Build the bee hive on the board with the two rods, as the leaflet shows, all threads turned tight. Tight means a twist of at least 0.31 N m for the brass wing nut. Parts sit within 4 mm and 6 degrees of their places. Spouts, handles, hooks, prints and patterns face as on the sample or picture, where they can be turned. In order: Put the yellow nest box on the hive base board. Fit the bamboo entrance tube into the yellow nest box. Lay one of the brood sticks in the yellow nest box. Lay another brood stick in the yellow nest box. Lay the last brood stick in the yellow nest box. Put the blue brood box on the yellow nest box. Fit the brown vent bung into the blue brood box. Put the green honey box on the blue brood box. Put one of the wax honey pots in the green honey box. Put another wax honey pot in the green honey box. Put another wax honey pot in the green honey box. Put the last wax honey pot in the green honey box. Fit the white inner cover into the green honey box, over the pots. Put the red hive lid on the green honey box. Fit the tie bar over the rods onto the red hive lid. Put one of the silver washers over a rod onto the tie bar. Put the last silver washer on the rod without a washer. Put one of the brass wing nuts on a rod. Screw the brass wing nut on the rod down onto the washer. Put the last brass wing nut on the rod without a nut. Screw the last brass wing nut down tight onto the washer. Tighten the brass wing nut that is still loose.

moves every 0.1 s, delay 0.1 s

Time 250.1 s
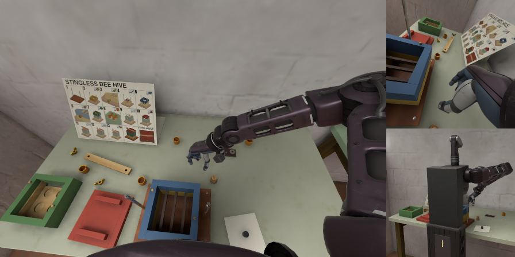C552 R504625304498594465410514542027t513512605i512567605m505537562r492534556l482533550e579543298

R510514501493481506500
R510514501493481505500
R509514502493481505500
R509514502492482505500
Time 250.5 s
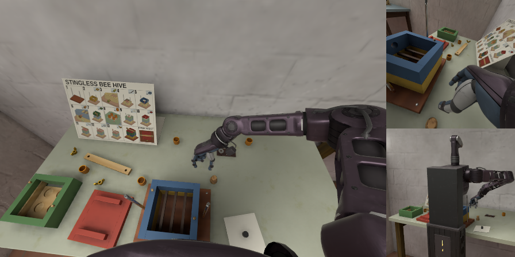C552 R509632305502589454401508512027t513512605i512567605m505537562r492534556l482533550e583562295

R509513502492482504500
R509514502492482503500
R509514502492482502500e476513510
R509514502493484501500e476510510
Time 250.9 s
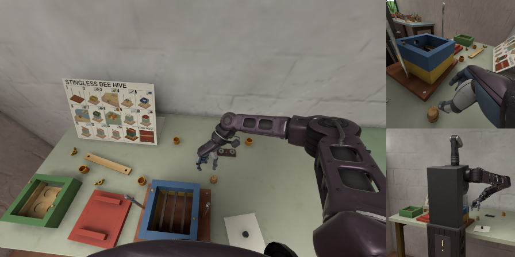C552 R513637305509584446401503489027t513512605i512567605m505537562r492534556l482533550e578569296

R509513502494486501500
R509513501496491500500
R508511501498495500500
R505506500
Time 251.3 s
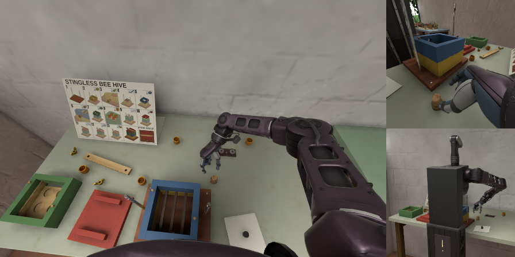C552 R518642306517579441404500472027t513512605i512567605m505537562r492534556l482533550e568574298

R501503500500499499500
hold
R499500499
hold
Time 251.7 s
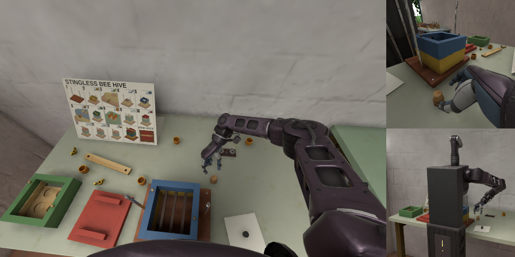C552 R519643306518579441404500471027t513512605i512567605m505537562r492534556l482533550e568575298

hold
hold
hold
R500510494
R502521489
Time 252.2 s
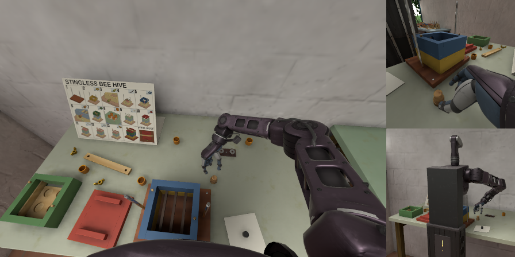C552 R519643306518579441404500471027t513512605i512567605m505537562r492534556l482533550e568575298

R503523487
R502518489
R501514491
R501510493e499504498
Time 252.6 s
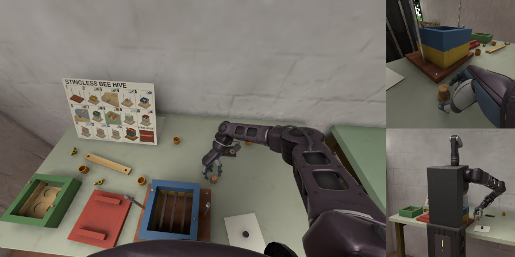C552 R520651302518579441404500471027t513512605i512567605m505537562r492534556l482533550e568580296

R501505496e499500500
R499502498
R499501499500499501500
hold
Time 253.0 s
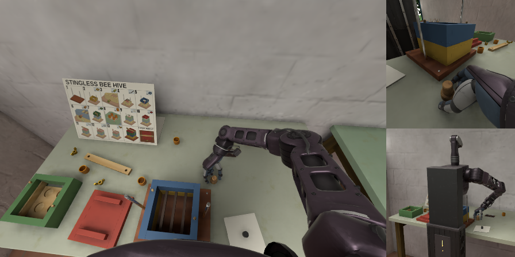C552 R520655300518579441404500471027t513512605i512567605m505537562r492534556l482533550e568582296

R499500499500500500500
hold
Rt499500499
hold
Rt499507500i500494500
Rt500503500i501496500
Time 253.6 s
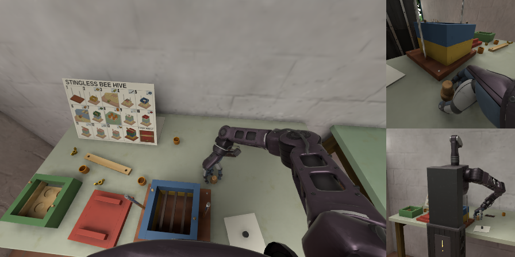C552 R520655300518579441404500471027t513512604i512567605m505537562r492534556l482533550e568582295

Rt500510499i501490499m501500498r500500498l500500498
Rt500514497i501487497m501500497
Rt501515497i501486497r500500497l501500498
Rt501510498i501491498m500500497l501501498
